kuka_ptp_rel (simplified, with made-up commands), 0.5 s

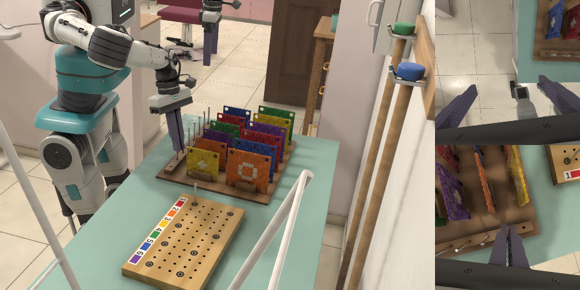R joints 97 47 -119 130 64 -76 120, 380 -218 74, 22 -14 -97, -53 -85 0, 5. L joints 91 51 -79 118 96 -100 68, 391 203 222, 0 0 -100, 0 -100 0, 128. Torso joints 393. Base. Camera 668 -1453 775, -12 87 -48, 98 17 6

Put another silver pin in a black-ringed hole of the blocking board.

R: PTP_REL {A1 8.59, A2 11.01, A3 -0.34, A4 -0.22, A5 12.60, A6 -4.62, A7 -16.32}
R: GRIP(0.0)
L: PTP_REL {A1 0.13, A2 -0.08, A3 0.08, A4 -0.14, A5 0.16, A6 -0.15, A7 -0.03}
SET_torso({t1 -1.4})
